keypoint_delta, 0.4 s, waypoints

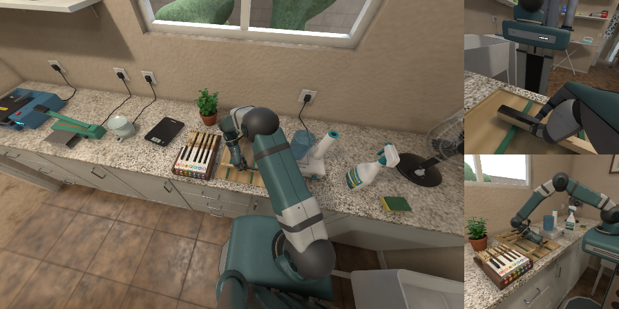R 70 714 401, 52 85 -12, -22 0 -98, 0, tips 15 35 124, 16 56 125, 7 43 72. Base. Head 10 56. Camera 757, 0 83 56, 100 0 0

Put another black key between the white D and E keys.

R500470500499500496501500505t501510497i502492497m500500495
